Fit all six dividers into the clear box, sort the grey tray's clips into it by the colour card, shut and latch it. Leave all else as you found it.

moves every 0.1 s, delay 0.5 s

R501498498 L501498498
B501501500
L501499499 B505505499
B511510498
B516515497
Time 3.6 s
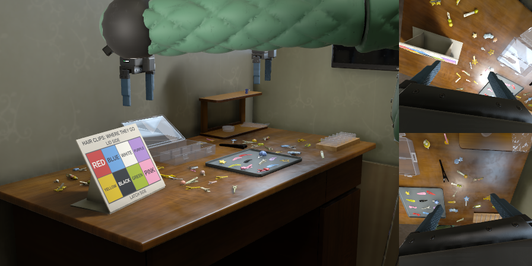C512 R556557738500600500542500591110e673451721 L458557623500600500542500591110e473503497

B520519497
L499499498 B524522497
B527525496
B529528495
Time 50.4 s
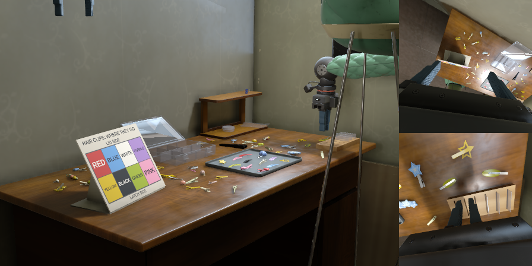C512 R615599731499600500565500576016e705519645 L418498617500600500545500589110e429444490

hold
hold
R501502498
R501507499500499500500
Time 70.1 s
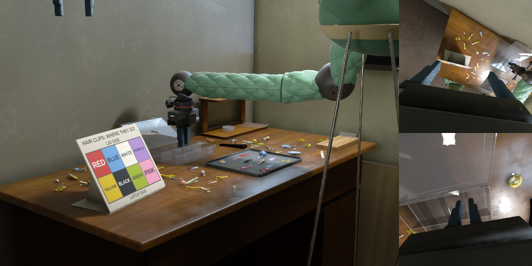C512 R486609706500600500564500577016e605546660 L418499617500600500545500589110e429444489

R553494513
R555498513
R555499513
R556500513
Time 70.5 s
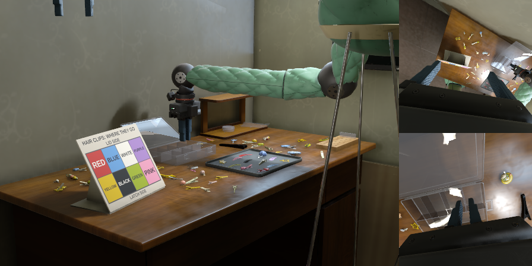C512 R491600707500600500564500577016e613545662 L418499617500600500546500589110e429444490

R556499513
R556499514
R556498514
R555498513
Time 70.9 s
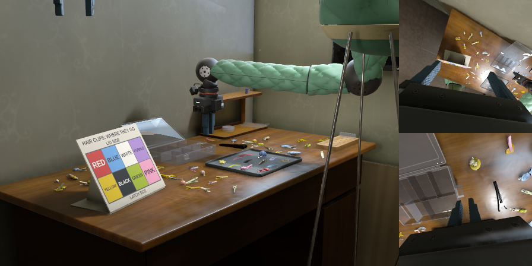C512 R513598713499600500564500577016e634542665 L418498617500600500545500589110e429444489

R555499513
R555499513
R556499513
R556499514
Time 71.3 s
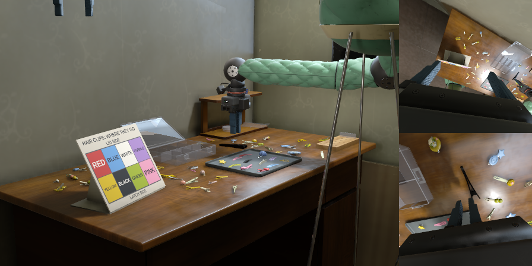C512 R537599720500600500564500577016e655536665 L418498617500600500545500589110e429444489

R555499513
R556498513
R555499512
R555499513
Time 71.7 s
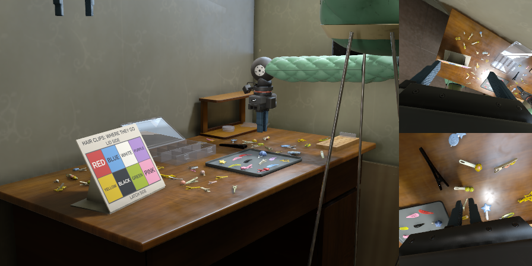C512 R561599726500600500564500577016e674528664 L418498617500600500545500589110e429444489

R556499514e523488490
R555498513
R556499513
R556499513
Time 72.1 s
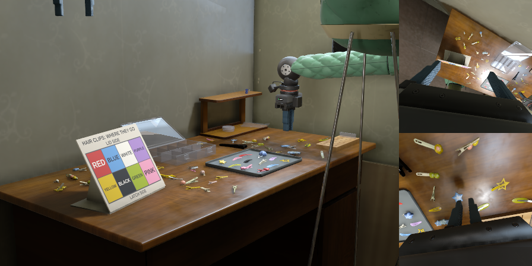C512 R585599732499600500564500577016e690520660 L418498617500600500545500589110e429444489

R555499513
R549498511
R543499510
R528502506
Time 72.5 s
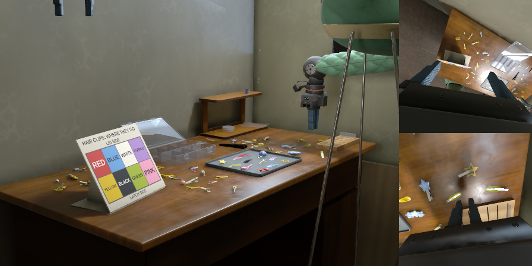C512 R606599737500600500564500577016e699515656 L418498617500600500545500589110e429444489

R516505503
R507504501
hold
hold
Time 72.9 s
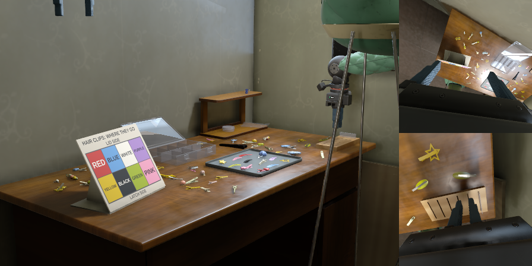C512 R631599744500600500564500577016e710509649 L418498617500600500545500589110e429444489

hold
R501503498
R500507499
R500510499
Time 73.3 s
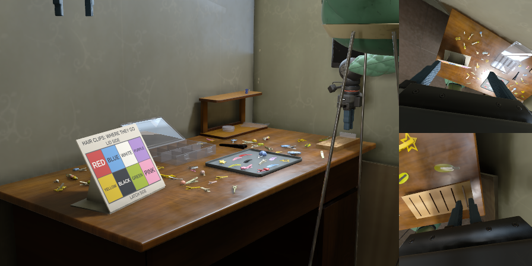C512 R637601746500600500564500577016e711509649 L418499617500600500545500589110e429444490

R500510499
R500508498
R500505498
R501502499
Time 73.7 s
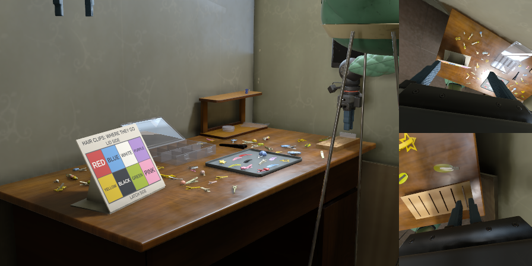C512 R638603745500600500564500577016e710510649 L418498617500600500545500589110e429444489

R501500499
hold
R500499499501500500484
hold
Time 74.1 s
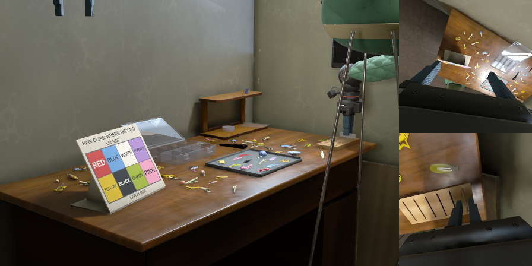C512 R637607746500600500564500577016e709511649 L418499617500600500545500589110e429444490

hold
hold
hold
hold
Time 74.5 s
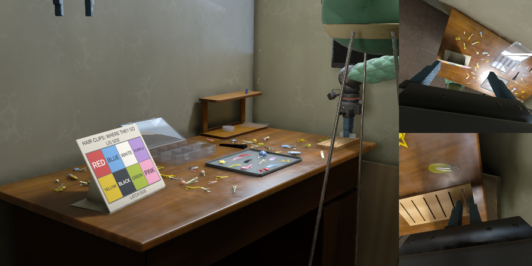C512 R637608745500600500564500577016e709511649 L418498617500600500545500589110e429444489

R501487498
R499476498
R490468495
R479468490
R464478485
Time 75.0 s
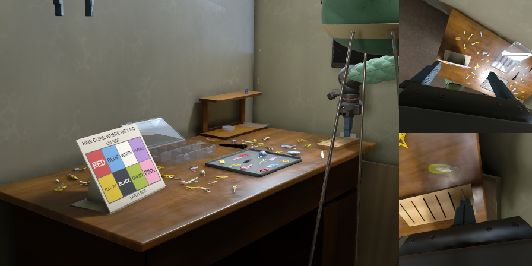C512 R637608746500600501564500577001e709512648 L418498617500600500545500589110e429444489

R453491482
R448497481
R448498480
R449499480
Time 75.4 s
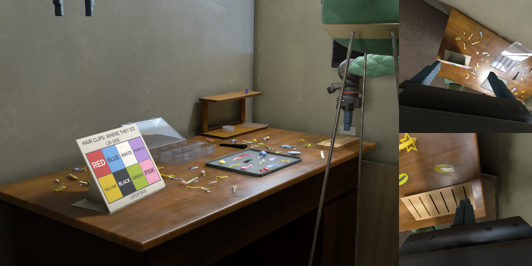C512 R634599744500600501564499577001e711508649 L418498617500600500545500589110e429444489

R448498479
R448498479
R450498480
R448498480
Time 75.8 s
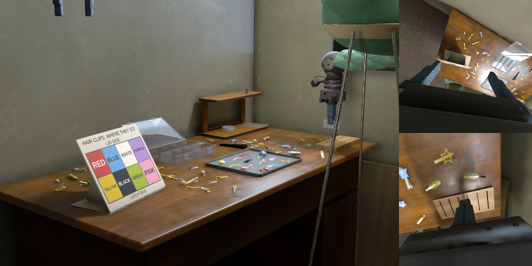C512 R614595737500600501564499577001e704512653 L418499617500600500545500589110e429444490

R449498480
R448498479
R449498479
R448498479
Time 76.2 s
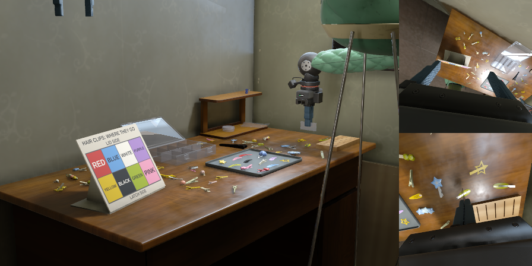C512 R592595729500600501564499577001e694518659 L418498617500600500545500589110e429444489

R448498480
R448498480
R449498480
R449498480
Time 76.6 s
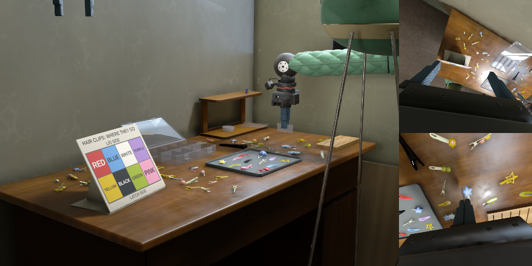C512 R572595722500600501564499577001e683524662 L418499617500600500545500589110e429444490

R448498480
R450498480
R448498479
R448498479
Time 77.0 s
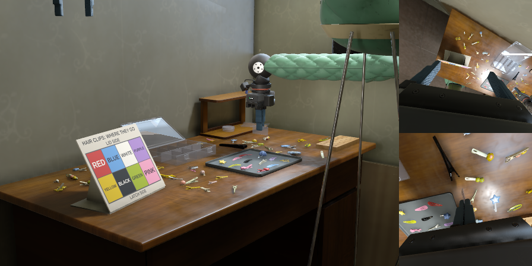C512 R550595714500600501564499577001e667532664 L418499617500600500545500589110e429444489

R451498481
R455498482
R465499486
R477503490
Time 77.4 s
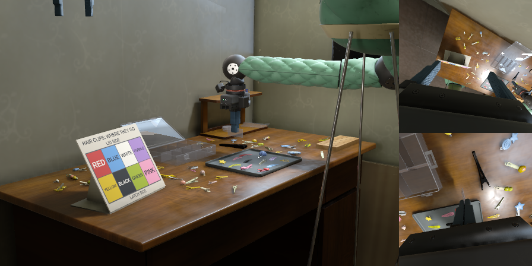C512 R527595706500600501564499577001e648539664 L418499617500600500545500589110e429444489

R488506494
R496504497
hold
hold
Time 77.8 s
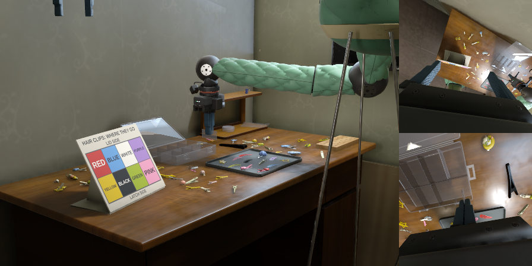C512 R504596697500600501564499577001e625545661 L418499617500600500545500589110e429444490

hold
R501503500
R502508501
R502507500
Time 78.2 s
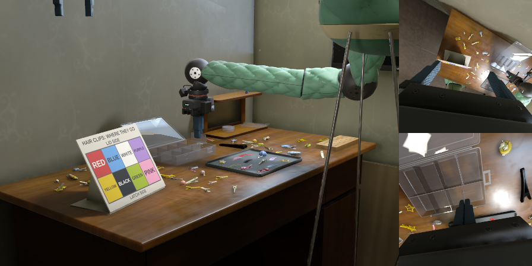C512 R499598695500600501564499577001e621546660 L418498617500600500545500589110e429444490

R501504499500501500500
R501501499
R501500498
R501500498
